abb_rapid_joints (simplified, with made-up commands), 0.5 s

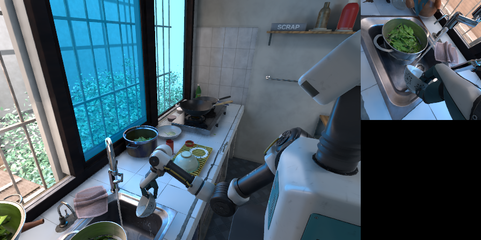R joints 29 1 86 17 -98 -24, 518 -191 120, -27 -3 -96, 83 50 -25, 0, tips 14 40 124, 24 52 125, 6 54 125, -10 43 56, -22 42 51. Torso joints 432. Base. Camera 139 383 819, 36 -84 -41, -92 -40 2
MoveAbsJ [28.9,1.1,86.0,17.1,-97.6,-24.0], v10, fine, tool0;
g_MoveTo 0.0;
Set_thumb [14.0,39.5,123.9];
Set_index [24.1,52.3,125.1];
Set_middle [5.8,54.0,125.4];
Set_ring [-10.2,42.9,56.0];
Set_little [-21.9,41.8,51.0];
Set_torso [432.5];
Set_base [0.0,0.0,0.0];

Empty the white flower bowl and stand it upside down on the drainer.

MoveAbsJ [28.2,1.4,86.5,20.2,-98.3,-9.0], v40, fine, tool0;
Set_thumb [17.0,56.9,117.2];
Set_index [21.8,44.9,122.1];
Set_middle [5.4,45.8,121.2];
Set_ring [-10.4,43.2,55.8];
Set_little [-21.3,41.3,51.8];
